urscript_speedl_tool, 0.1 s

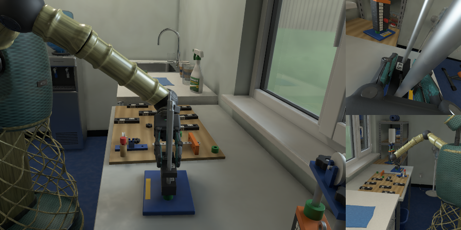R 4 370 646, 8 45 -89, -100 0 -9, 40. Base. Camera 494, 1 35 94, 100 -4 0

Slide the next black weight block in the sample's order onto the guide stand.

speedl(in_tool([-0.068, 0.000, 0.036, 0.00, 0.00, 0.00]), a=5)
rq_move(192)
set_base([0.000, 0.000, 0.00])
